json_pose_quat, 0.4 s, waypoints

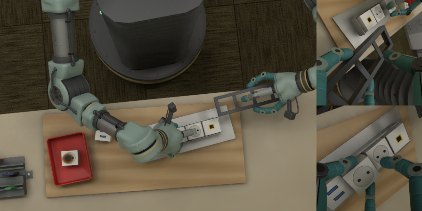R 543 12 84, -4 47 -88, 85 47 22, 47, tips 0 -31 146, 25 14 145, -28 19 147. L 478 230 130, 6 -75 -65, 3 -65 76, 58, tips 0 34 147, 33 -19 147, -34 -20 147. Base. Camera 556 -69 1354, -9 2 -100, 19 98 1
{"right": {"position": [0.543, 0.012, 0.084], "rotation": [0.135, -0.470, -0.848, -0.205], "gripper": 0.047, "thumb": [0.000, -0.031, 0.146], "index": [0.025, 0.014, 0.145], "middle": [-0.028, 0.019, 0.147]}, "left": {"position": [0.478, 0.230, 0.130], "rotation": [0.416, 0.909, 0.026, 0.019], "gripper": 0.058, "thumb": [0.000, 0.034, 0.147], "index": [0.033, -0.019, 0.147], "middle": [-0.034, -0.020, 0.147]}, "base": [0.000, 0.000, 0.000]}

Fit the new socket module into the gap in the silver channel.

{"right": {"position": [0.543, 0.012, 0.082], "rotation": [0.135, -0.470, -0.848, -0.204], "gripper": 0.053, "thumb": [0.000, -0.036, 0.147], "index": [0.028, 0.017, 0.146], "middle": [-0.032, 0.020, 0.147]}, "left": {"position": [0.478, 0.229, 0.130], "rotation": [0.415, 0.909, 0.026, 0.019], "gripper": 0.043, "index": [-0.012, -0.014, 0.127], "middle": [0.011, -0.014, 0.127]}, "base": [0.001, 0.000, 0.001]}
